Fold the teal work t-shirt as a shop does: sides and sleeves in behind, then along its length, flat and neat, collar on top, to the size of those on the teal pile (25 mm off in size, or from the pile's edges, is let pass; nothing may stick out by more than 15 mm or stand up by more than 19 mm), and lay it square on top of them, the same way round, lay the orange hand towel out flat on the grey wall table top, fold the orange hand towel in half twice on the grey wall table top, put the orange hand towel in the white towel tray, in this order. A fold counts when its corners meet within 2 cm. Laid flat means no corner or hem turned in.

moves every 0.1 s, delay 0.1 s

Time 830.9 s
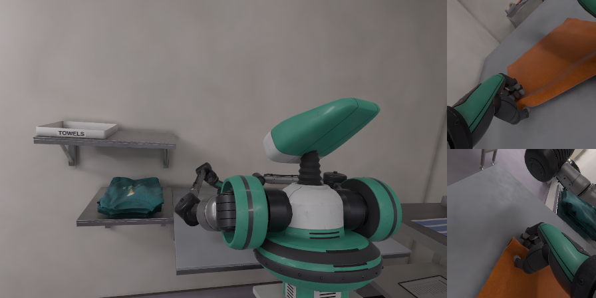C511 R525631494511599502403511478025t516530622i521568624m504572624r487570622l472572609e626579502 L513632546511599503403511477026t516470623i521430625m504428625r487429621l473427609e479602462

R497500500m500494499r500496500l500496500 L498500500t501489497m500506499r500505500l500505500
R498499499t500504500m500495500r500495500l500495500 L497500500t500498501i500504500m500504500r500505500l500505500
R498499499t500502500r500494500l500494500 L497499499t499500501r500504500l500505500
R497499499t500500501i500496500 L497499499m500502501r500504500
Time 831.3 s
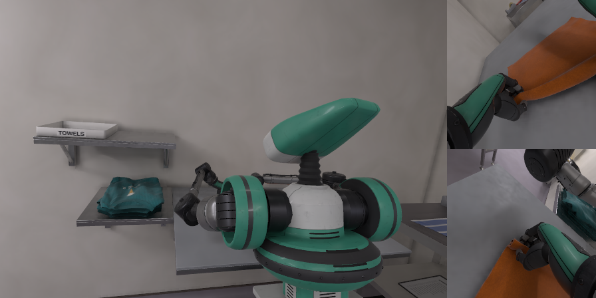C511 R524631494511599502403511478008t516541620i520563624m504565624r487565622l472567610e625579502 L512632546511599503403511477008t517458620i521436624m504435624r487435622l473433609e478602462

Rt500498501i500497500r500496500l501496500 L498500499t499502501m500502501r500504500l500504500
Rt499496502i501498500m500499500r500497500 Lt499504502i500502500
Rt499495502m500500501l500498500 L499500500t499506502i500501500m500501500
R500500500t499495502i501500500r500498500 Lt499505502i500500501r500502500l500502500
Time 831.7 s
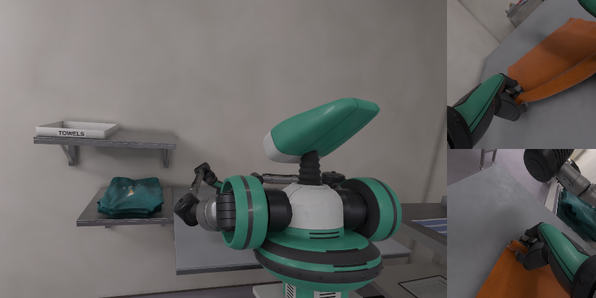C511 R523631494511599502403511478010t516538622i521562624m504563624r487561622l473563610e624578502 L511631546511599503403511477010t516462622i521437624m504437625r487439622l473437609e478602462

Rt500495502i500501501l500499500 Lt500504501
Rt500496501l500499500 Lt500503501
Rr500499500l500498500 Lr500501500l499501500
Rm500499500r500498500
Lt500502500i500499500
Rr500499500
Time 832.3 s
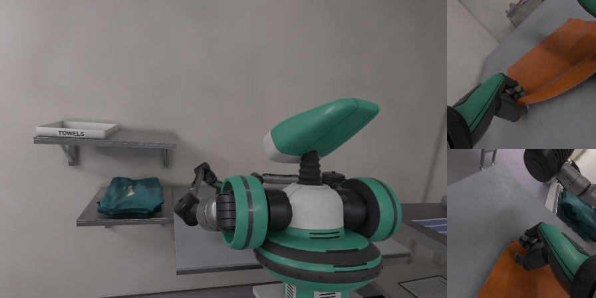C511 R523631494511599502403511478015t515533623i521563625m504563625r487558622l472560610e624578502 L511631546511599503403511477016t515468624i521437625m504437624r487441622l472439609e478602462

R500501500t500498501
Lm500500501
Lt500500501
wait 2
Lr500501500l500501500
R500500500t500503499i500497499m500499500 Lt500495499i500502500m500502500
Rt501510497i500494498m500497499 Lt501489497i500506499m500504499
R499499500t502519494i499490497m500495499 L499499499t502480493i499510497m500506498r500501500
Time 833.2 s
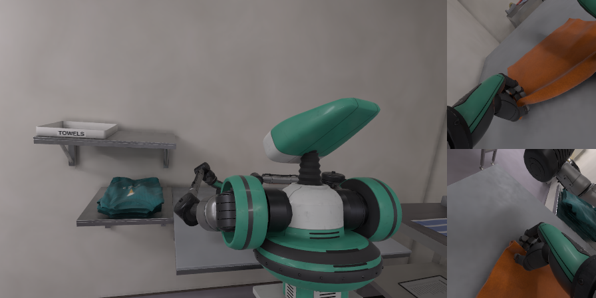C511 R523631494511599502403511478015t515532624i521562625m504563625r487558622l472560609e624579502 L511631546511599503403511477016t515468624i521437625m504437625r487441622l472440609e478602462

Rt503527488i499486495m500492497 L498499499t503472487i499516494m501509496r500502500l500501500
R498498500t503526488i499486495m500493497r500499500l500499500 L498499500t503474487i499516494l500502500
R499499500i499485494m500493497r500498500l500498500 Lt503476488m500507497
Rt503524488i499484494 Lm500507497
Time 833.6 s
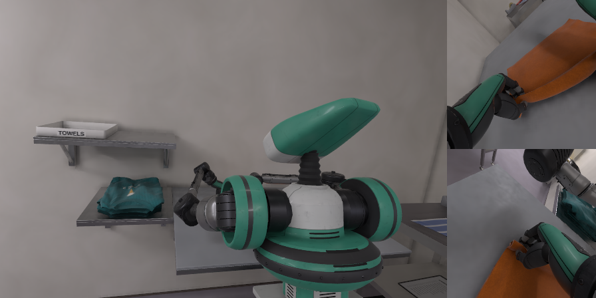C511 R523630494511599502403511478004t516541622i521559624m504559624r487558622l472560609e624578502 L511631546511599503403511477003t516459622i521440624m504441624r487443622l472441609e478602462

Rt503524488m501493498r500498500l500498500 Lt503476488i499516494m500508497r500501500l500501500
Ri500483494r500498500 Li499517494r500502500l500501500
Rt504525488l500498500
Ri500482494m500492497r500498500 Lt503475488m500508497l500501500
Rt504526487i500482493 Li499518493m500509497r500501500l500502500
R500499499r500498500l500499500 L500499500t503474487r500501500
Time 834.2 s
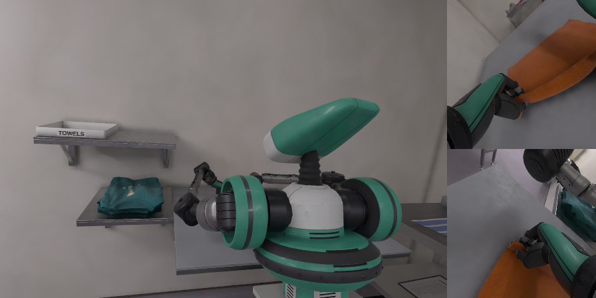C511 R522630494510599502403511478003t515541622i520559625m504558625r487554622l472556610e624578502 L511631546511599503403511477002t516458622i521440625m504442625r487445622l472443609e478602462

R501497500t504527487i500481493m501492497l500498500 L500497500i500519493m501509496r500502500
R501494500 L501494500t504473487m501509496l500501500
R502492500t504528486m501491496r500498499 L502492500
R502489499i501481492l501499500 L502489499t503473486m501509496r500501500l500501500
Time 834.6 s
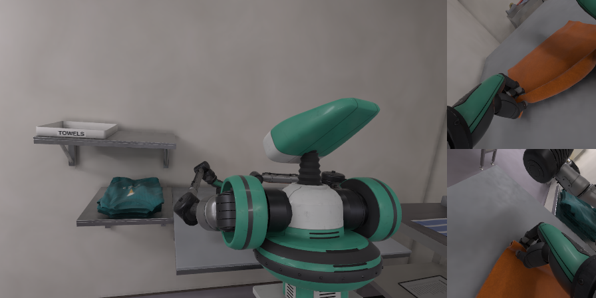C511 R523629494511599502403511478002t515540623i519558625m504557625r487553622l472554610e624578502 L511629546511599503403511477001t517458623i523441625m504443625r487447622l472445609e478602462

R502487500t504529486 L502488499t502473486i497519492m501509496r500501500l500501500
R503486500 L503487500
R504487501i498481492m500491496 L503487501r500501500
R504488501500500501500t503529485i498480492r500499500l500499500 L504487501500501501500
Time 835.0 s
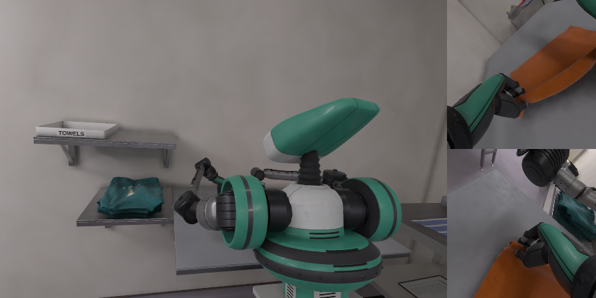C511 R524624494510599503403511478002t517541623i522558626m504557625r487552621l473554610e625576502 L512625546511599503403511477001t517458623i523441626m504443625r487448622l472446609e478600463

R504488501 L504488501500501502500m500509496
R504489500499499502500 L505489500500500503500
R504489500499499502500m501491496r500498500 L505489500499500503500
R504490501499500503500 L505489500499500503500l500501500
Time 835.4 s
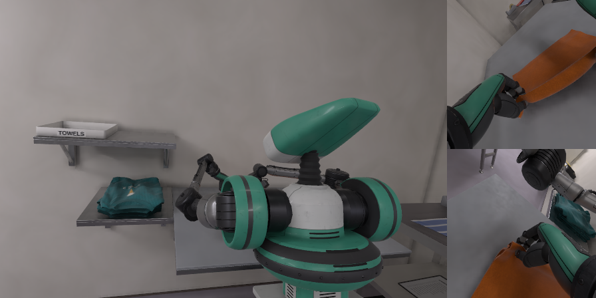C511 R525620494508600502403508477000t517541623i526556626m504556625r487552622l473553610e627575502 L513620546508600502403508478001t517458623i523441625m503443625r487448622l472446609e478598464

R505490501500500503500m501490496l500499500 L505490501499500503500i497520492m501509496
R505492501500500503500t502530485e508496499 L504492501500500503500
R503494500499500502500 L504494501t503472485
R502496500 L503496500500500502500m501509496r500501500
